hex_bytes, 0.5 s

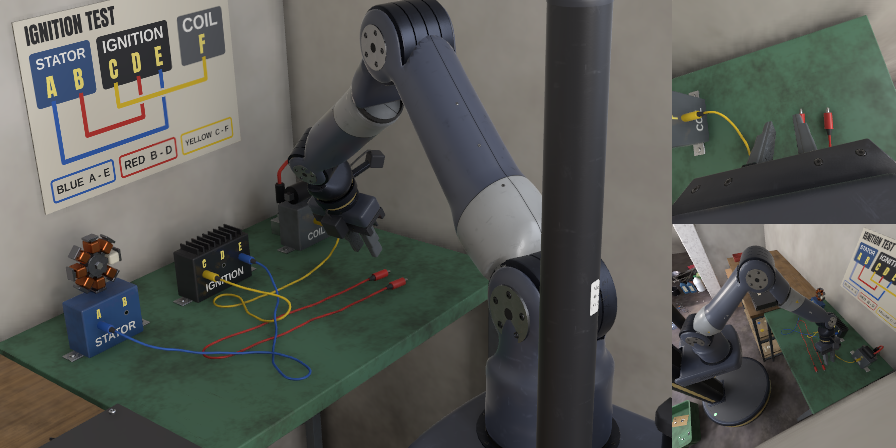R 11 718 1587, 31 86 41, 78 2 -63, 28. Base. Camera 774, -2 39 92, 100 5 0

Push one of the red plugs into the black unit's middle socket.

73A8EA86F6877F9AB1BF6800800800
